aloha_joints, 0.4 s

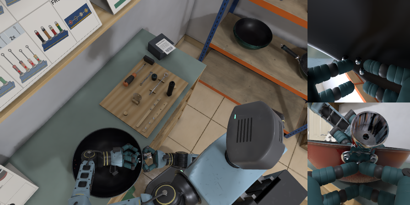R joints -26 -4 -42 91 134 -30 -71, 287 190 50, 53 82 21, 82 -56 10, 0, tips 19 -8 109, 19 8 109, -19 5 108, -19 -5 108. L joints 60 70 -98 97 -22 79 7, 292 177 84, -45 -88 -16, 73 -25 -64, 12, tips 19 14 109, 19 -14 109, -19 -14 109, -19 14 109. Torso joints 726. Base. Camera 105 348 1090, 32 -34 -88, -60 -80 9
[1.043, 1.219, -1.718, 1.701, -0.381, 1.382, 0.119, 0.11, 0.019, 0.014, 0.109, 0.019, -0.014, 0.109, -0.019, -0.014, 0.109, -0.019, 0.014, 0.109, -0.448, -0.065, -0.741, 1.587, 2.336, -0.532, -1.231, 0.00, 0.019, -0.008, 0.109, 0.019, 0.008, 0.109, -0.019, 0.005, 0.108, -0.019, -0.005, 0.108, 0.726, 0.000, 0.000, 0.000]

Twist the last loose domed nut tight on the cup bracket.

[1.042, 1.219, -1.718, 1.701, -0.380, 1.382, 0.118, 0.12, 0.019, 0.013, 0.109, 0.019, -0.015, 0.109, -0.019, -0.014, 0.109, -0.019, 0.014, 0.109, -0.433, -0.048, -0.760, 1.591, 2.356, -0.518, -1.147, 0.00, 0.019, 0.004, 0.099, 0.019, -0.009, 0.094, -0.019, -0.008, 0.095, -0.019, 0.009, 0.095, 0.726, 0.000, 0.000, 0.000]
